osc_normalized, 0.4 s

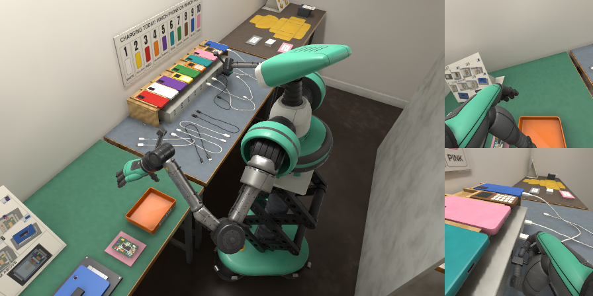R 627 -593 32, 52 -2 -85, -5 -100 -1, 9, tips 17 30 106, 18 62 108, 6 45 63, -10 43 56, -22 42 51. L 436 428 203, 7 -16 -98, -91 -42 0, 96, tips 15 12 123, 21 -106 124, 4 -106 125, -13 -107 122, -28 -104 102. Base. Camera -58 876 1014, 27 -64 -72, -89 -44 6

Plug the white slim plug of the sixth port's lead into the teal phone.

[-0.118, -0.054, 0.116, 0.004, 0.038, -0.107, 0.73, 0.000, -0.011, 0.000, -0.006, 0.010, 0.000, 0.000, -0.003, 0.045, 0.002, -0.017, 0.031, -0.004, -0.009, 0.023, 0.000, 0.000, 0.000, 0.000, 0.000, 0.000, -1.00, 0.000, 0.000, 0.000, 0.000, 0.000, 0.000, 0.000, 0.000, 0.000, 0.000, 0.000, 0.000, 0.000, 0.000, 0.000, 0.000, 0.000, 0.000]
